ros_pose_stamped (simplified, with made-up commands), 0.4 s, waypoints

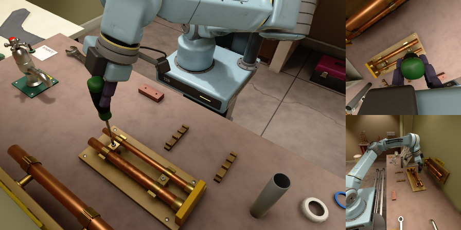R 600 117 220, 39 -15 -91, -30 -95 3, 31. Camera 783 394 530, -55 -37 -75, -59 81 3
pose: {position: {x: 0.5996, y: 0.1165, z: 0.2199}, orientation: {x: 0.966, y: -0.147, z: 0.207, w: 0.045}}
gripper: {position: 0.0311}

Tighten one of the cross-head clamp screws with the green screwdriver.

pose: {position: {x: 0.6031, y: 0.1149, z: 0.2179}, orientation: {x: 0.950, y: -0.224, z: 0.209, w: 0.064}}
gripper: {position: 0.0190}
